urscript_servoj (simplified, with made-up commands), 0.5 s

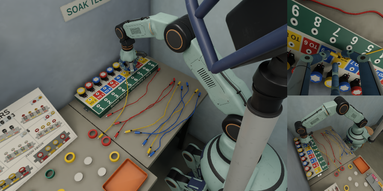R joints 7 38 68 -1 63 -92, 592 -80 61, 1 -3 -100, 8 100 -3, 35, tips 0 -25 147, 23 14 147, -21 12 146. Torso joints 169. Base. Camera -1 489 781, 43 -49 -76, -77 -64 -3
servoj([0.1189, 0.6592, 1.1829, -0.0126, 1.0966, -1.6053])
rq_move(193)
set_thumb([0.000, -0.025, 0.147])
set_index([0.023, 0.014, 0.147])
set_middle([-0.021, 0.012, 0.146])
set_torso([0.169])
set_base([0.000, 0.000, 0.0000])

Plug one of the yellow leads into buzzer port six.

servoj([0.1185, 0.6679, 1.1895, -0.0128, 1.0818, -1.6046])
rq_move(226)
set_index([0.011, 0.005, 0.147])
set_middle([-0.010, 0.006, 0.147])
set_base([0.000, 0.000, -0.0001])
